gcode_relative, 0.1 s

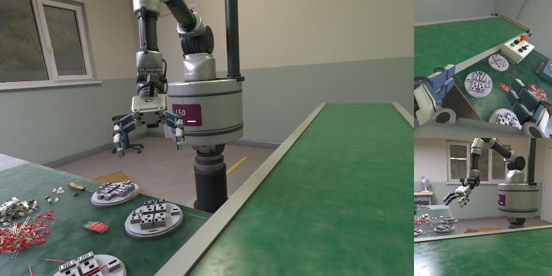R 577 208 153, 65 53 -55, 63 -78 0, 120. Camera 939 591 298, -82 -52 -25, -52 85 -7

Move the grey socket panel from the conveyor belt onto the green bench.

M2
